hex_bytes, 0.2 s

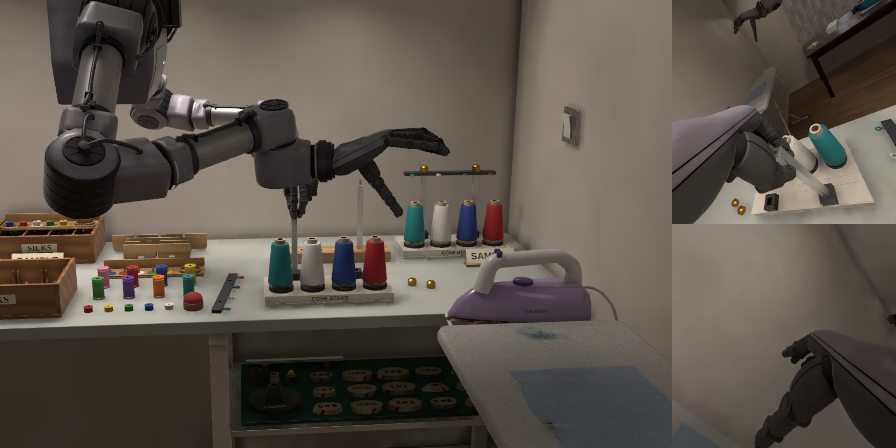R 131 285 1313, 82 57 -10, 57 -81 10, 96, tips 15 -12 123, 26 105 124, 5 106 125, -16 106 122, -40 102 103. L -95 511 1977, 4 99 -15, -40 15 90, 5, tips 14 -33 124, 21 -56 127, 5 -51 125, -12 -43 55, -28 -40 50. Base. Camera 704, 0 26 96, 100 -1 0

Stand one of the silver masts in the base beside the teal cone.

8008008008008008000008008008008008008008008008008008008008008008007FF80A84D800800800FFF800800800800800800800800800800800800800800800800800800
